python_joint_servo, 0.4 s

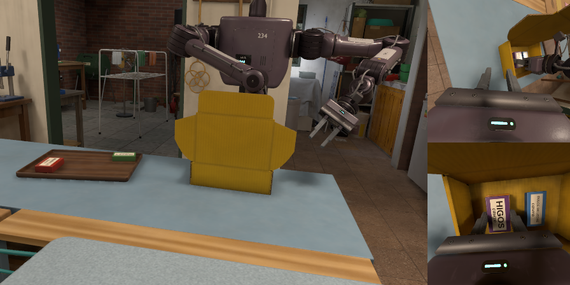R joints 87 2 -112 83 -66 -15 -8, 487 48 847, 26 0 -97, -1 -100 0, 49. L joints 75 89 -92 119 -36 12 -69, 461 254 958, 39 -57 -72, -27 -82 50, 33. Torso joints 752. Base. Camera 1494 118 1200, -95 -18 -26, -20 98 6
right.servo_j([1.526, 0.031, -1.952, 1.448, -1.146, -0.265, -0.143])
right.gripper.move(0.049)
left.servo_j([1.301, 1.556, -1.600, 2.075, -0.630, 0.205, -1.208])
left.gripper.move(0.033)
torso.move(0.752)
base.move(0.000, 0.000, 0.000)

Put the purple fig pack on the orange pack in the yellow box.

right.servo_j([1.521, 0.033, -1.954, 1.447, -1.138, -0.267, -0.147])
right.gripper.move(0.063)
left.servo_j([1.301, 1.556, -1.601, 2.074, -0.629, 0.206, -1.209])
